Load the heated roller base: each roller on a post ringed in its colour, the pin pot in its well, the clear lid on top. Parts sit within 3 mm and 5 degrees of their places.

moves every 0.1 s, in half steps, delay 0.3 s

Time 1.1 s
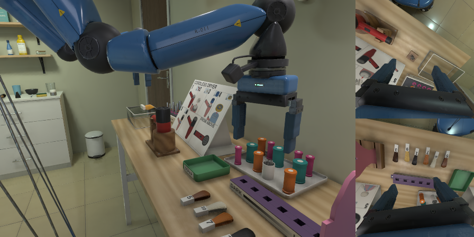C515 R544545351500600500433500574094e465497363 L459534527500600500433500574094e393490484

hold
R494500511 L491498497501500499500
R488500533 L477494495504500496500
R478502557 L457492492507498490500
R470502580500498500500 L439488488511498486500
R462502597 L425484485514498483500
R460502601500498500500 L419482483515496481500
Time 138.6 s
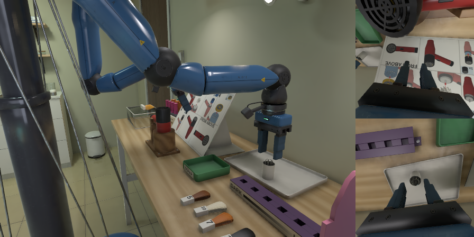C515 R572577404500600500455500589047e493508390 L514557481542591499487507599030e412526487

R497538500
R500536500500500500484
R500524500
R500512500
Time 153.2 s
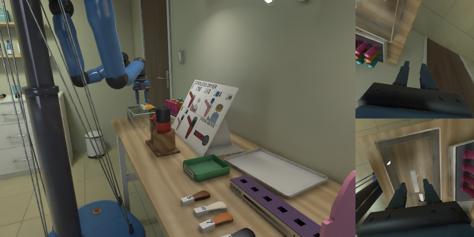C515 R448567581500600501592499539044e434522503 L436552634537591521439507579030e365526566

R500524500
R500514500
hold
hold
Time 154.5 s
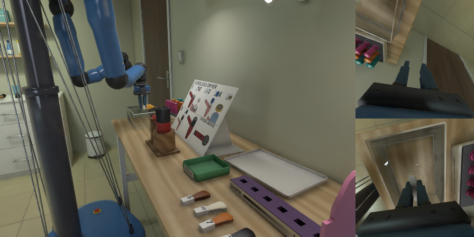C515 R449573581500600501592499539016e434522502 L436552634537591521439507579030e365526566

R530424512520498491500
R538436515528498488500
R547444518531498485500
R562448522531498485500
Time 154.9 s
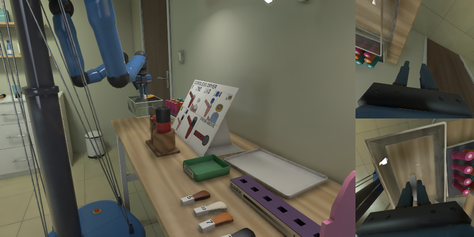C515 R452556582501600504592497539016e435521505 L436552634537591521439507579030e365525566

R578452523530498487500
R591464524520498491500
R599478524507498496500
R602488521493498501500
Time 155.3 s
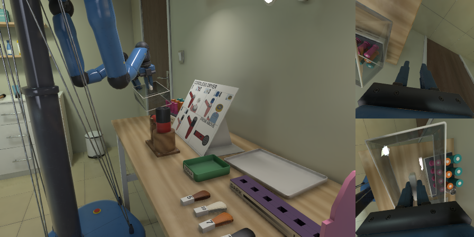C515 R461544585510597523590482538016e437522502 L436552634537591521439507579030e365526566

R599494519480496506500
R585498513470498510500
R571500510468498513500
R558508506469498512500
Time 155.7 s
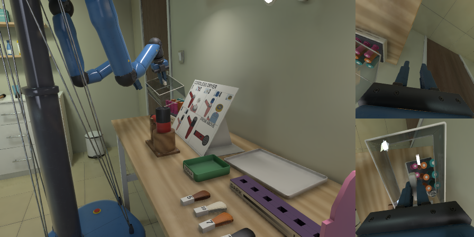C515 R484538591513594532589475538016e445519509 L436552634537591521439507579030e365526566

R548516502473498510500
R528524500483500506500
R511526500493500501500
R501516499
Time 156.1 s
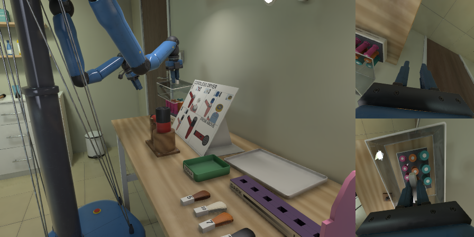C515 R501539594503600509589493544016e459507524 L436552634537591521439507579030e365526566

R499502499500500500500
hold
hold
R500518500
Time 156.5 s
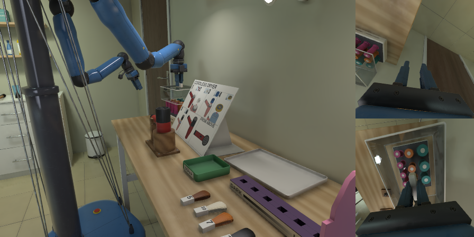C515 R506544594500600500589500545016e463503528 L436552634537591521439507579030e365526566

R500540500
R499554499
R499558499
R500550500
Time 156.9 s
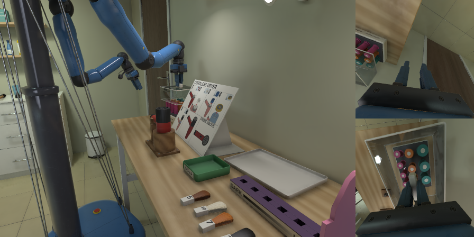C515 R505546594500600500589500545016e463503528 L436552634537591521439507579030e365525566

R500536500
R499524499
R499516499
R500512500
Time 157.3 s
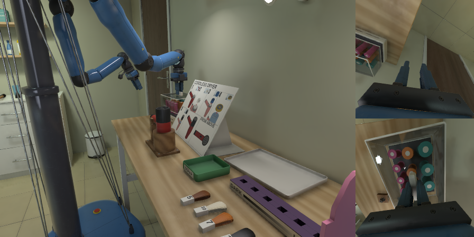C515 R505558594500600500589500545016e462504527 L436552634537591521439507579030e365526566

R500508500
R500504500
R499500499
hold
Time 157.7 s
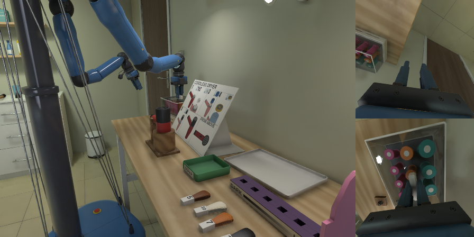C515 R505563594500600500589500545016e462505526 L436552634537591521439507579030e365526566

hold
R500500500501500501513
hold
hold
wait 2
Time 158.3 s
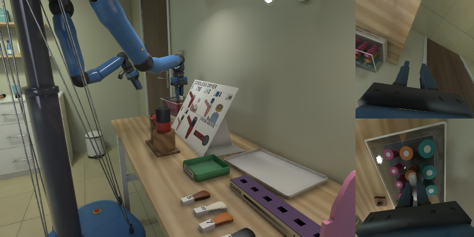C515 R505563594500600501589500545016e462505526 L436552634537591521439507579030e365525566

hold
R499496499500502500540
R499480499500502500540
R499460499500500500540
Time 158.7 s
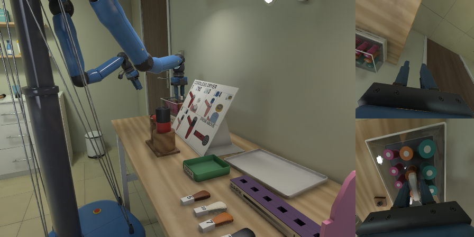C515 R505564594500600501589500545029e462505526 L436552634537591521439507579030e365526566

R497440497500498500537
R490432493
R479444485
R469464478
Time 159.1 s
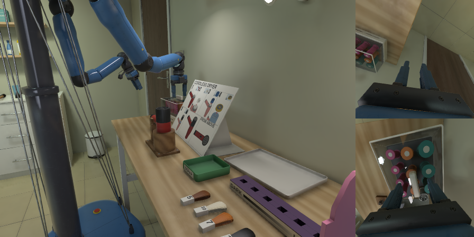C515 R505559593500600501590500544069e462505526 L436552634537591521439507579030e365526566

R467476476
R471484481
R484490490
hold
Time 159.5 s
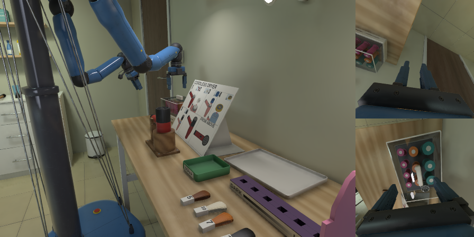C515 R502548591500600501589500545094e459507524 L436552634537591521439507579030e365526566

R500500500
hold
hold
hold
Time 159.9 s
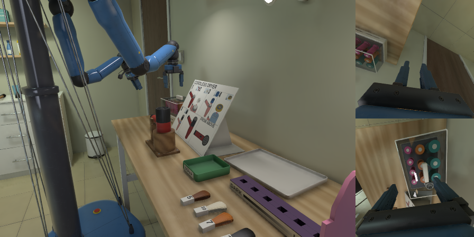C515 R497545588500600501589500545094e457509522 L436552634537591521439507579030e365525566

hold
hold
hold
hold
hold
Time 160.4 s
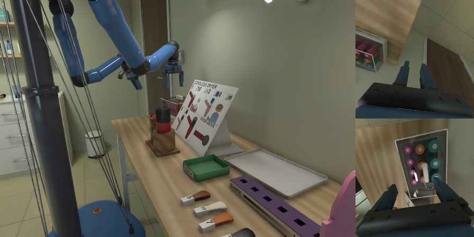C515 R497545588500600501589500545094e457509522 L436552634537591521439507579030e365526566

hold
hold
hold
hold
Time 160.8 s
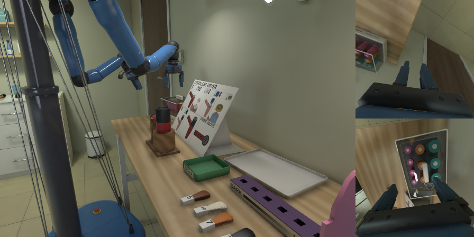C515 R497545588500600501589500545094e457509522 L436552634537591521439507579030e365526566

hold
hold
hold
hold
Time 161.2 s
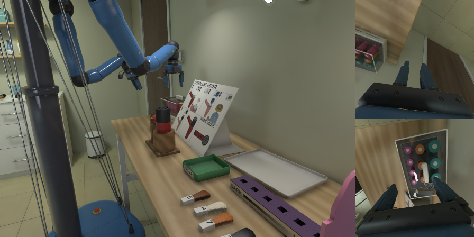C515 R497545588500600501589500545094e457509522 L436552634537591521439507579030e365526566

done
